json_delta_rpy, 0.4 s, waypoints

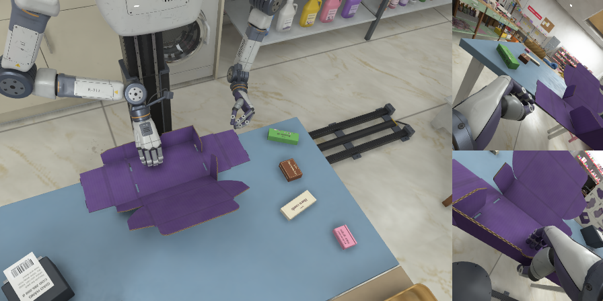R 223 -79 837, -1 1 -100, 100 -3 -1, 51, tips 15 17 124, 20 86 125, 4 79 124, -12 82 122, -28 84 109. L 194 241 824, 53 -81 -25, -83 -55 0, 0, tips 15 -40 124, 21 -52 126, 4 -53 125, -13 -51 122, -27 -53 109. Base. Camera 916 -237 1856, -49 31 -81, 42 90 9

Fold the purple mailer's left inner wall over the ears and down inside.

{"right": {"position": {"x": 2.4, "y": -2.6, "z": -9.7}, "rotation": {"roll": -0.5, "pitch": 2.3, "yaw": 0.2}, "grip": 0.49, "thumb": {"thumb_x": 0.1, "thumb_y": 3.0, "thumb_z": -0.1}, "index": {"index_x": 1.2, "index_y": -4.9, "index_z": 0.6}, "middle": {"middle_x": 0.0, "middle_y": 0.5, "middle_z": 1.0}, "ring": {"ring_x": 0.0, "ring_y": -4.7, "ring_z": 0.0}, "little": {"little_x": 0.0, "little_y": -4.6, "little_z": 0.2}}, "left": {"position": {"x": 4.8, "y": -2.6, "z": -27.5}, "rotation": {"roll": 0.6, "pitch": 0.5, "yaw": -0.1}, "thumb": {"thumb_x": 1.4, "thumb_y": -19.4, "thumb_z": -7.8}, "index": {"index_x": -1.5, "index_y": 12.0, "index_z": -5.1}, "middle": {"middle_x": 0.0, "middle_y": 4.9, "middle_z": -2.5}, "ring": {"ring_x": 0.0, "ring_y": 0.1, "ring_z": 0.0}, "little": {"little_x": 0.1, "little_y": 0.1, "little_z": 0.0}}}
